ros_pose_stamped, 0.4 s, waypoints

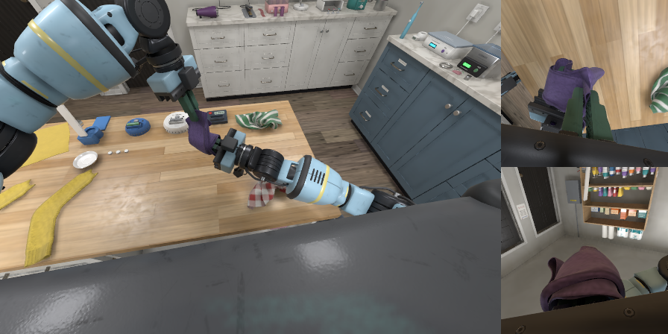R 506 71 1028, 49 86 16, -84 51 -16, 4. L 536 66 1082, -10 -17 -98, 87 -49 0, 6. Base. Head -10 55. Camera 141 -12 1380, 57 -10 -82, -17 -99 0
right_pose: {position: {x: 0.5060, y: 0.0712, z: 1.0276}, orientation: {x: -0.370, y: 0.531, z: 0.328, w: 0.688}}
right_gripper: {position: 0.0038}
left_pose: {position: {x: 0.5361, y: 0.0658, z: 1.0818}, orientation: {x: 0.859, y: 0.503, z: -0.086, w: 0.051}}
left_gripper: {position: 0.0062}
base: {forward: 0.0000, left: 0.0000, turn_left: 0.000}
head: {pan: -0.172, tilt: 0.958}

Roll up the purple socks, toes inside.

right_pose: {position: {x: 0.5041, y: 0.0717, z: 1.0272}, orientation: {x: -0.371, y: 0.530, z: 0.329, w: 0.688}}
right_gripper: {position: 0.0000}
left_pose: {position: {x: 0.5399, y: 0.0682, z: 1.0687}, orientation: {x: 0.860, y: 0.506, z: -0.058, w: 0.038}}
left_gripper: {position: 0.0071}
base: {forward: 0.0000, left: -0.0001, turn_left: 0.000}
